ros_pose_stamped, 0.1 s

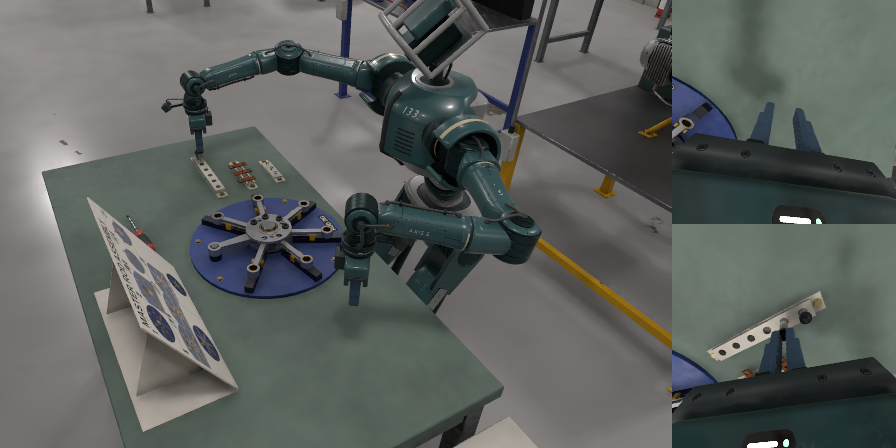R 601 -380 82, 0 -1 -100, -9 -100 0, 8. L 406 429 140, 0 0 -100, 42 91 0, 28. Base. Camera 765 1191 955, -30 -74 -60, -94 34 4
right_pose: {position: {x: 0.6015, y: -0.3799, z: 0.0818}, orientation: {x: 0.999, y: -0.043, z: 0.002, w: 0.003}}
right_gripper: {position: 0.0079}
left_pose: {position: {x: 0.4061, y: 0.4290, z: 0.1396}, orientation: {x: -0.214, y: -0.977, z: 0.001, w: 0.001}}
left_gripper: {position: 0.0277}
base: {forward: 0.0000, left: 0.0000, turn_left: 0.000}

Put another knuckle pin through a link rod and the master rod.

right_pose: {position: {x: 0.5992, y: -0.3661, z: 0.1248}, orientation: {x: 0.999, y: -0.043, z: 0.002, w: 0.003}}
right_gripper: {position: 0.0000}
left_pose: {position: {x: 0.4058, y: 0.4291, z: 0.1397}, orientation: {x: -0.214, y: -0.977, z: 0.001, w: 0.000}}
base: {forward: -0.0001, left: 0.0002, turn_left: 0.000}
